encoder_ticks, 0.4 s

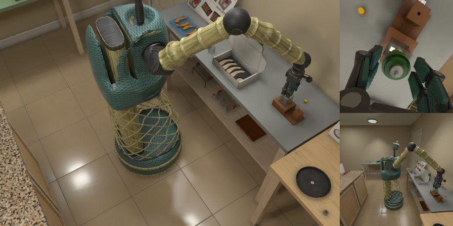R joints 150 29 -15 96 -23 -49 -123, 689 -592 153, 0 -1 -100, -94 -33 1, 60. Torso joints 636. Base. Camera -401 -1418 1569, 24 55 -80, 91 -42 -2
3760,2381,1873,3139,1792,1495,649,60,636,0,0,2048

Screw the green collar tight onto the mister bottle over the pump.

3771,2415,1902,3137,1736,1477,490,41,635,0,0,2048
